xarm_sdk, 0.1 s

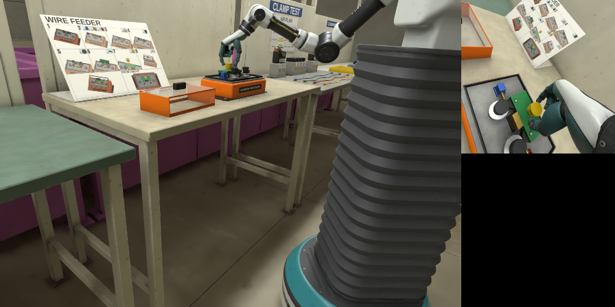R 541 -436 977, 0 -1 -100, 99 -10 0, 22, tips 16 21 124, 15 73 125, 6 43 73, -10 40 64, -22 40 58. Base. Camera 588 855 1089, -5 -92 -38, -100 4 6
arm.set_servo_cartesian([541.4, -436.3, 977.3, -179.8, 0.7, 84.2])
arm.set_gripper_position(194)
arm.move_thumb(15.6, 21.0, 124.1)
arm.move_index(14.8, 72.7, 125.4)
arm.move_middle(6.3, 43.2, 72.9)
arm.move_ring(-9.9, 40.1, 63.8)
arm.move_little(-21.6, 39.8, 57.6)
base.move(0.0, 0.0, 0.0)

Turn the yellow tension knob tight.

arm.set_servo_cartesian([541.0, -436.6, 978.4, -179.8, 0.1, 110.2])
arm.move_thumb(15.5, 20.9, 124.1)
arm.move_index(14.7, 72.1, 125.4)
arm.move_middle(6.3, 43.6, 73.5)
arm.move_ring(-10.0, 40.3, 65.3)
arm.move_little(-21.4, 39.7, 59.0)
